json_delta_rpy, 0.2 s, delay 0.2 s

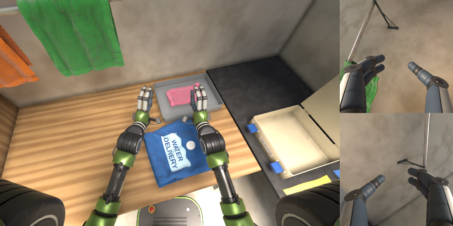R 559 -109 318, 88 15 45, -41 -21 89, 50, tips 0 -34 146, 12 33 147, -12 33 147. L 561 91 309, 88 -23 41, 39 -12 -91, 50, tips 0 34 146, 12 -33 147, -12 -33 146. Base. Head 0 57. Camera 101 0 860, 54 0 -84, 0 -100 0

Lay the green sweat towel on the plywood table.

{"right": {"position": {"x": -1.0, "y": 0.0, "z": 0.8}, "rotation": {"roll": -0.3, "pitch": -0.1, "yaw": 0.0}, "grip": 0.40}, "left": {"position": {"x": -0.3, "y": 0.6, "z": 0.3}, "rotation": {"roll": -0.1, "pitch": -0.2, "yaw": -0.1}}}
